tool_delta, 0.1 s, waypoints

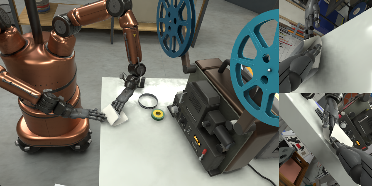R -148 846 673, 33 94 2, 94 -33 8, 25, tips 47 87 62, 22 121 81, 3 129 85, -15 122 82. L 4 838 765, 6 99 -14, 53 9 84, 26, tips 47 -87 63, 22 -122 80, 3 -130 83, -15 -121 82. Camera 1579, 7 68 73, 99 -11 0

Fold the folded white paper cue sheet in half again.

R504509497500500499499t500500500i501499500m500500500r500500500 L502501504498500500498t501500500i501505506m502502504r500499500
